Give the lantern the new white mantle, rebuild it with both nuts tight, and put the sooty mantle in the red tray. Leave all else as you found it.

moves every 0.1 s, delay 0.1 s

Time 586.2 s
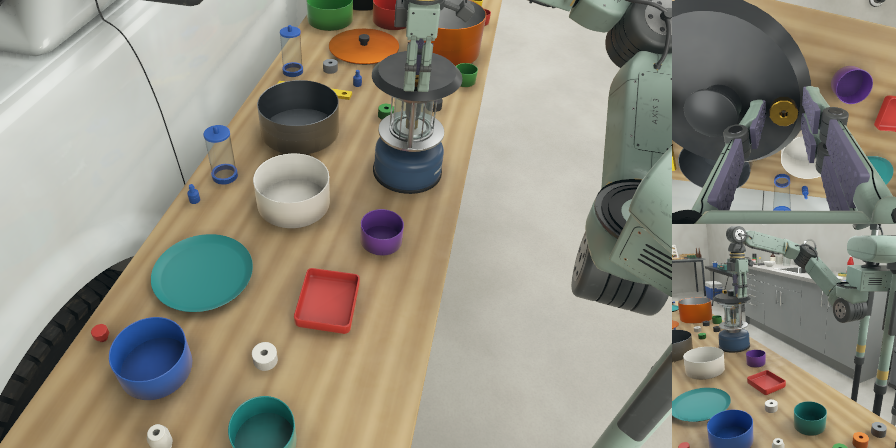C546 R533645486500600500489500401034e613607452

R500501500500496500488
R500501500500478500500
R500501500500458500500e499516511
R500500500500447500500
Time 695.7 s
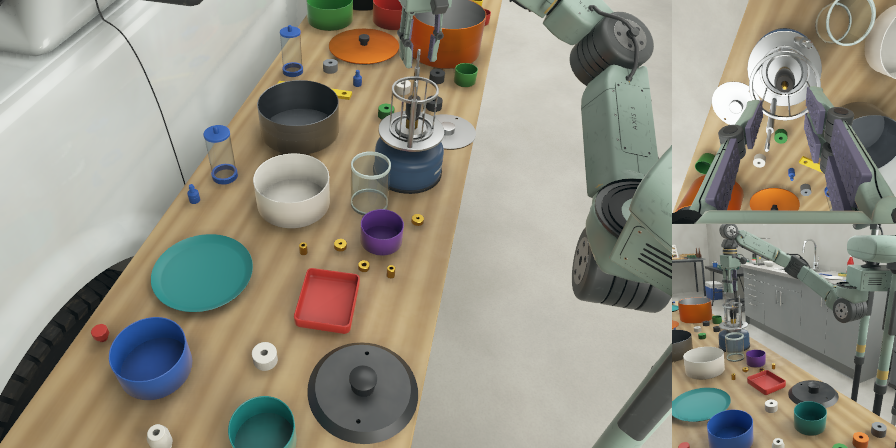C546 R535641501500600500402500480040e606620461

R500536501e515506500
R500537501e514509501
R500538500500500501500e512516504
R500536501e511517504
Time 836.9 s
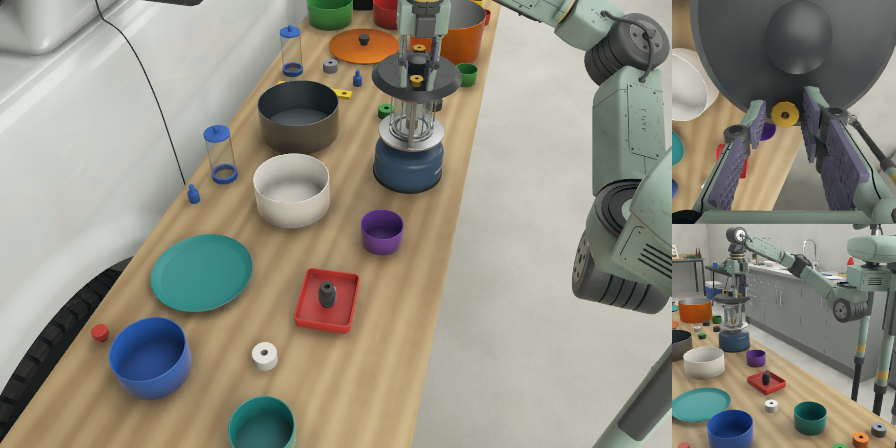C546 R533645486500600500599500511034e611620460

R500500499501441500500e501497499
R500500499500440500500
R501500500500440499500e500498499
R500500500500441500500e500499499
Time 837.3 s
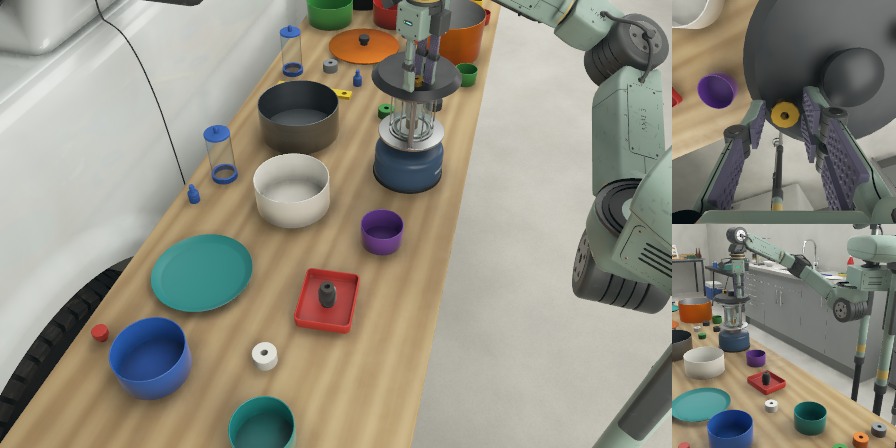C546 R533645486500600500559500581034e611620460

R500500500500441500500e502495497
R500500500500441500500e501499499
R501500500500440500500e500502501
R501500500500440500500e500500500
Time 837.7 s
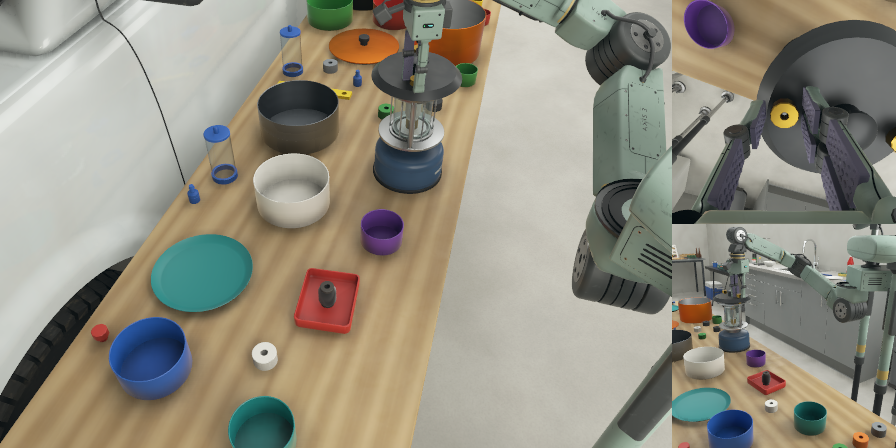C546 R533645486500600500490500599034e612620460

R500500500500441500500
R500500500500441500500e501498499
R500500500500441500500
R500500500500442500500e500498499
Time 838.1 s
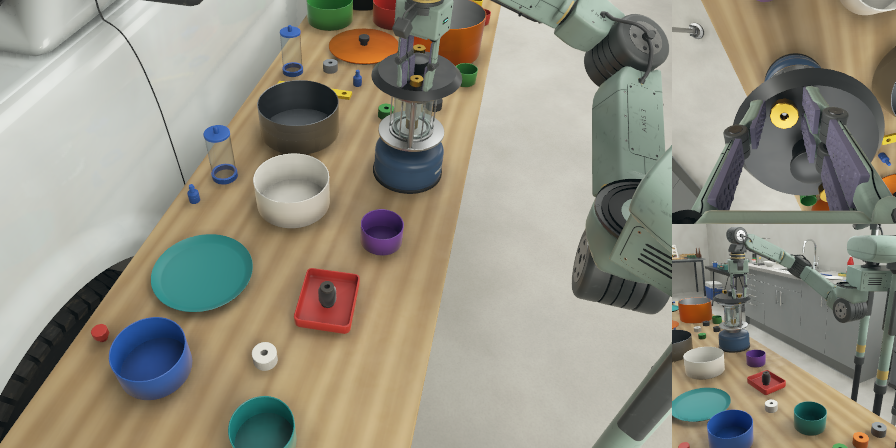C546 R533645486500600500413500550034e612621460

R500501500500441500500e500500500
R500500501500441500500e501496498
R500499501500440500500e500499500
R500500500500440500500
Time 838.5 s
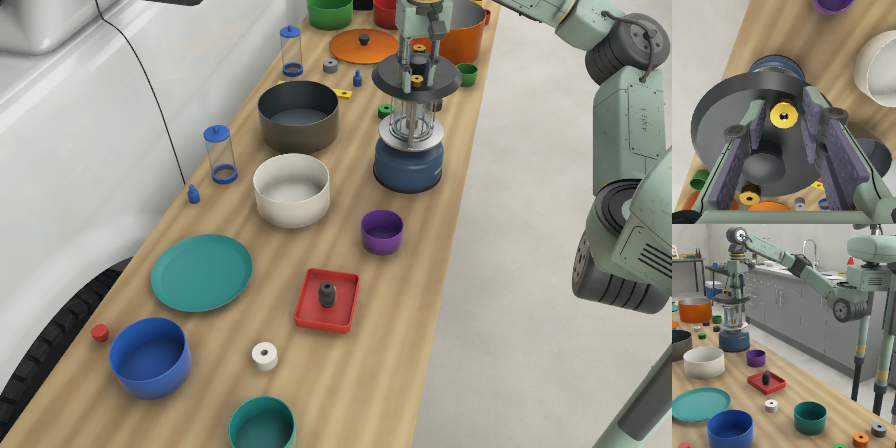C546 R533645486500600500405500469034e612620460

R500500500500441500500
R500501500500445500500
R500500500501464500500
R500500500
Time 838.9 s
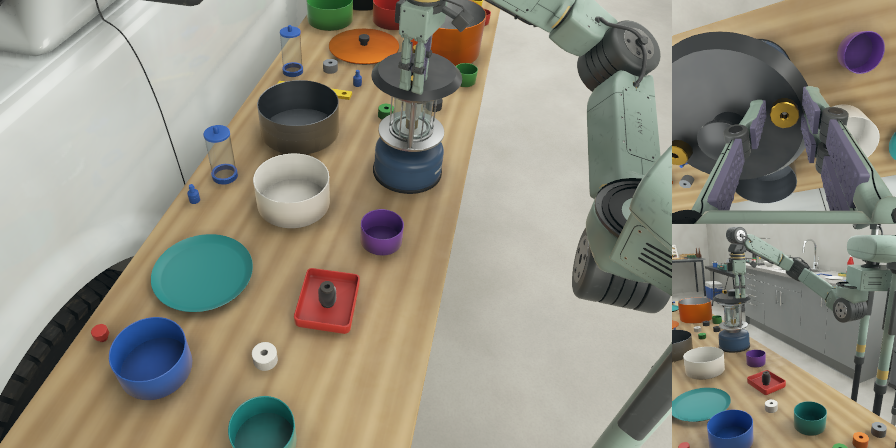C546 R533645486500600500455500411034e610624462

R500500500500498500500
hold
R500500500500504500488
R500499500500523499500
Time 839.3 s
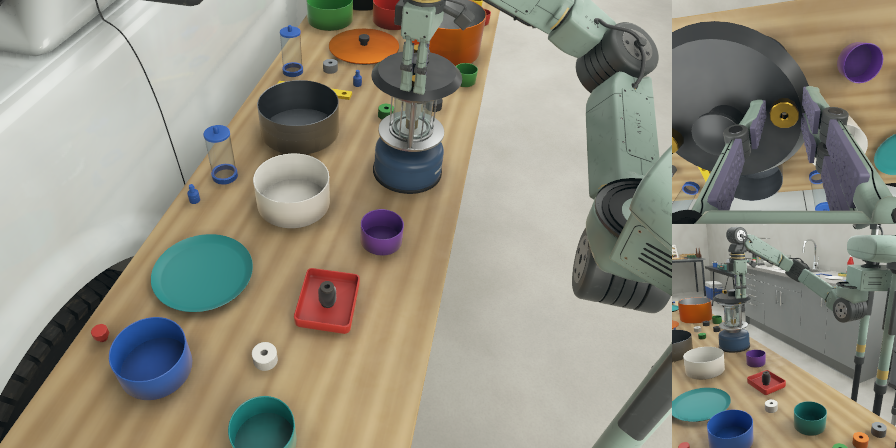C546 R533645486500600500460500409034e610625462

R500499500500545499500
R500500500500557500500e505483491
R500500500500560500500
R500500500500559500500
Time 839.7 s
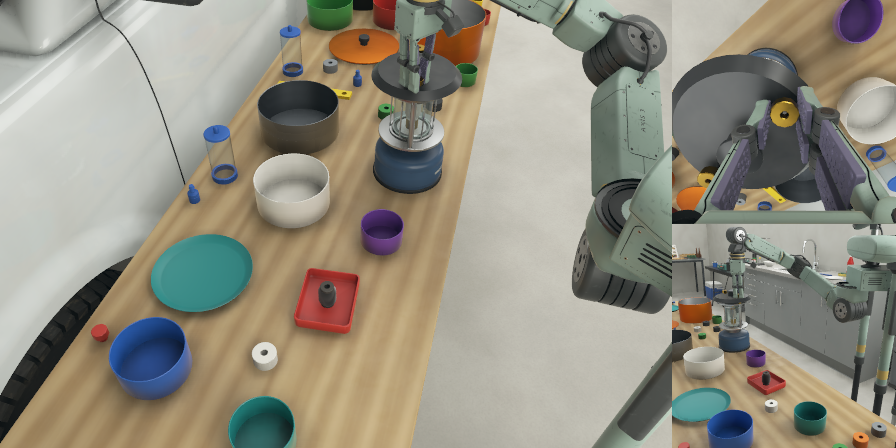C546 R533645486500600500414500448024e611621460

R500500500500560500500
R500500500500559500500
R500500500500559500500
R500500500500559500500e502490495
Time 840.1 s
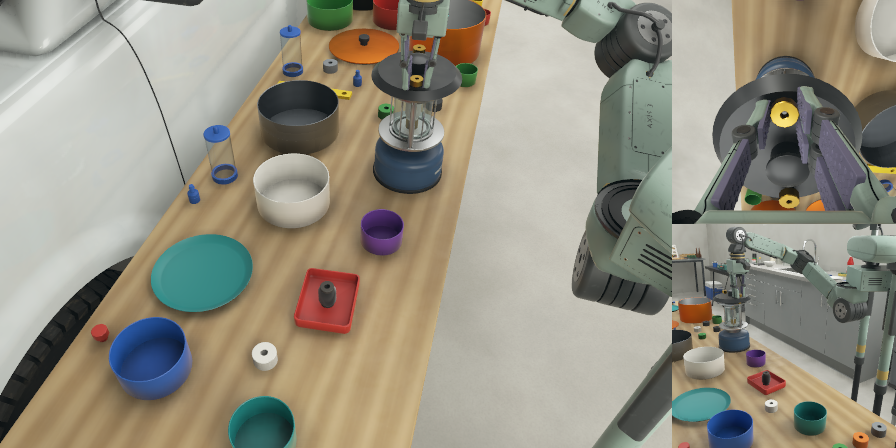C546 R533645486500600500404500529024e613615457

R500500500501560500500e501492496
R500500500500559500500e500499500
R499500500500559500500e499497498
R499500500500560500500e499501501
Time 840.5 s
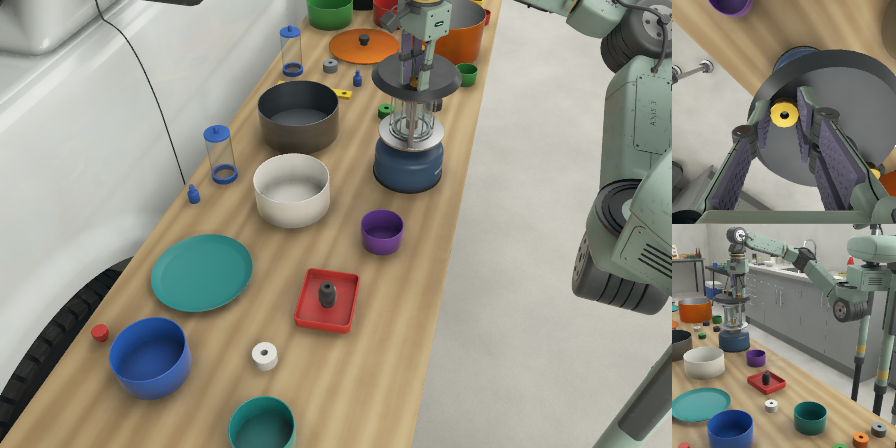C546 R533645486500600500457500590024e613611455

R499500500500560500500e499500500
R499500500500560500500e499503502
R499500500500559500500e500499499
R499500500500559500500e500500500
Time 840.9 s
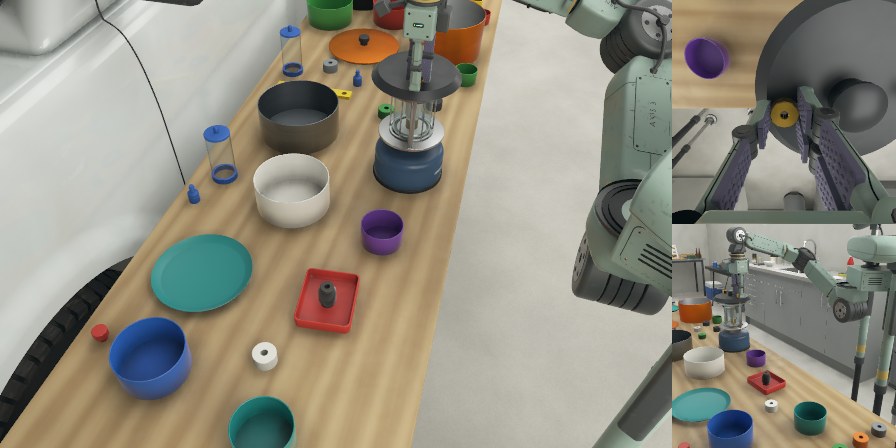C546 R533645486500600500529500596024e613612455

R500500500501560500500e500497499
R500500501501559500500e500500500
R500500501500559500500e499502502
R500500501500559500500e499501501
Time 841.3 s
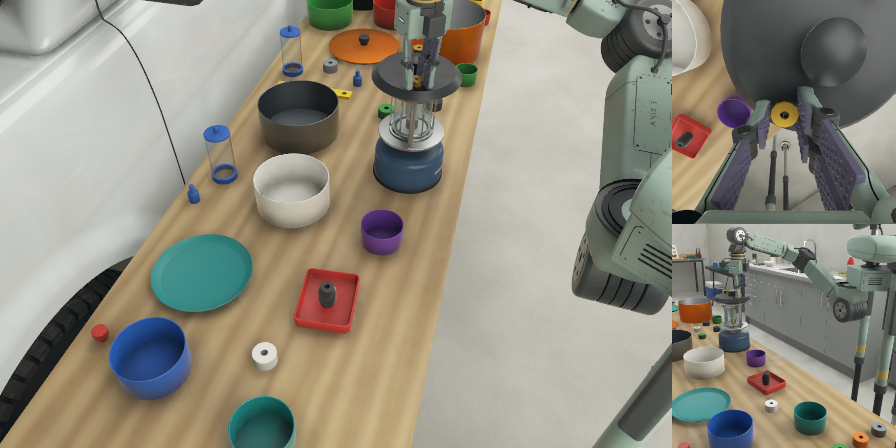C546 R533645486500600500594500533024e613611455

R500500501500559500500e499499500
R500500501500559500500e499498499
R500500501500560500500e499500500
R500500501500559500500e500498499
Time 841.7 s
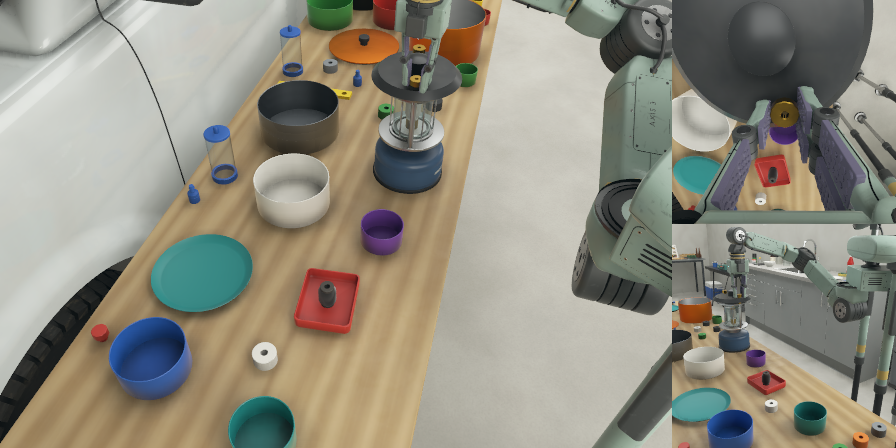C546 R533646486500600500588500452024e613612455

R500500501500558500500e500499500
R500500500500560500500e500498499
R500500500500551499510
R500500500500513499500
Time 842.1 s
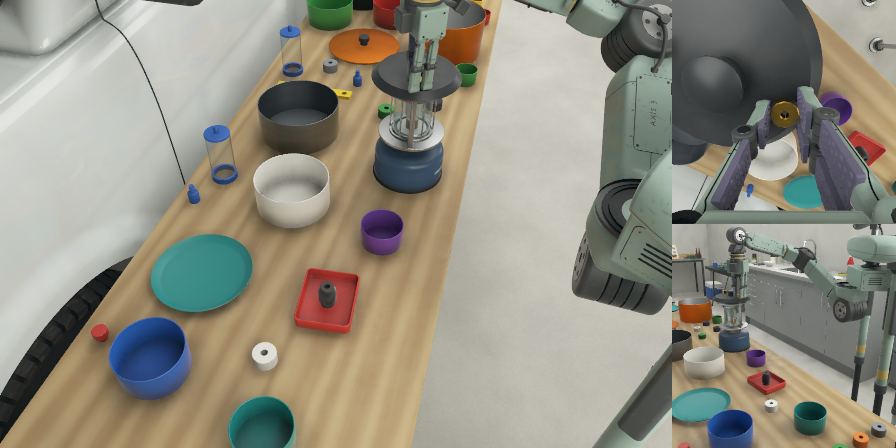C546 R533646486500600500524500403024e613611455

R500499500500471500500
R500500500500446500500
R500501501500440500500
R500501500500441500500e497520511
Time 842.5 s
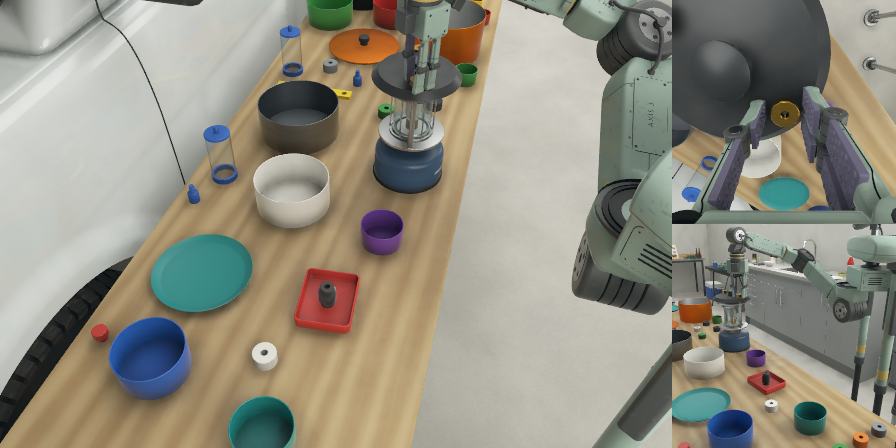C546 R533645486500600500551500414034e613613456

R500500499500440500500
R500500499500440500500
R500500500500441500500e499503502
R500500500500440500500
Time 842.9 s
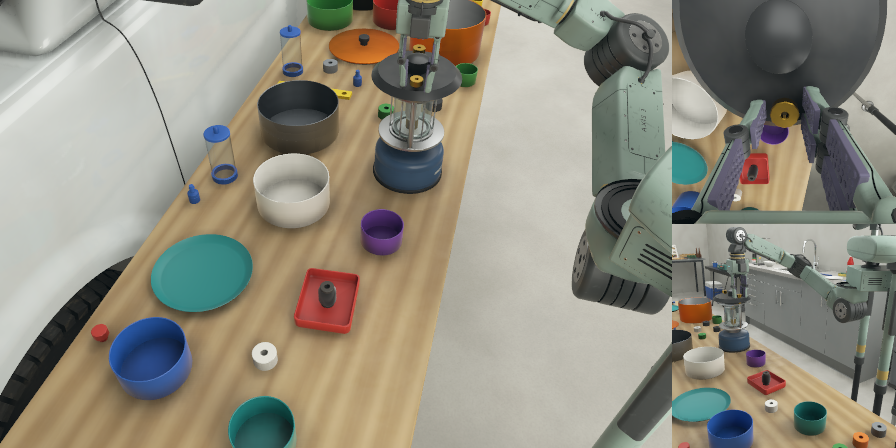C546 R533645486500600500600500491034e611620460

R500500500500441500500e500497499
R500501500500441500500
R500500500500440500500e500498499
R500500499500441500500e500499500
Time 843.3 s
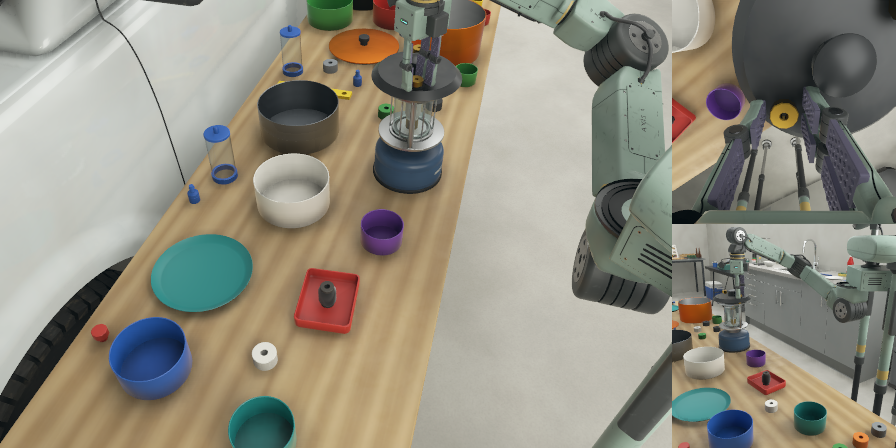C546 R533646486500600500574500567034e611620460

R500499499500440500500e501496498
R500500500500441500500e500499500
R501500500500441500500e499502501
R501500500500440500500e500499500
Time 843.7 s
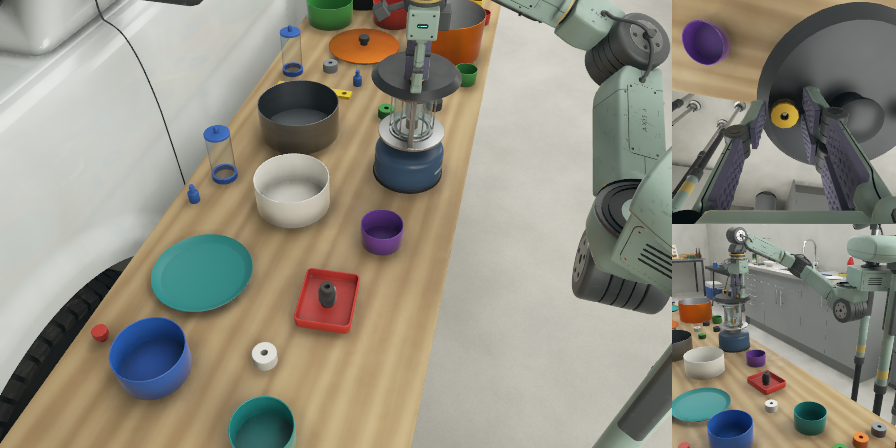C546 R533645486500600500511500599034e611620460

R500500500500441500500
R500500500500440500500e501498499
R500501500499441500500
R500500500500441500500e501495498
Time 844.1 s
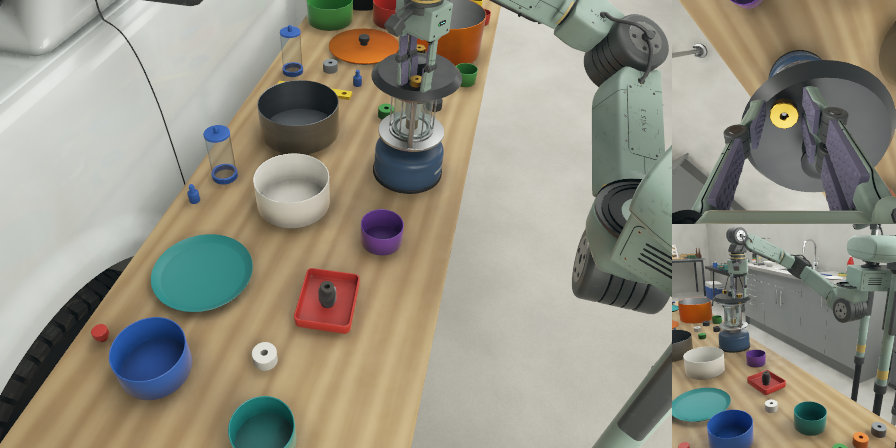C546 R533646486500600500426500567034e611621460

R500500501500440500500
R500499500500441500500e501497498
R500500500500441500500e500499499
R500500500500440500500e500500500
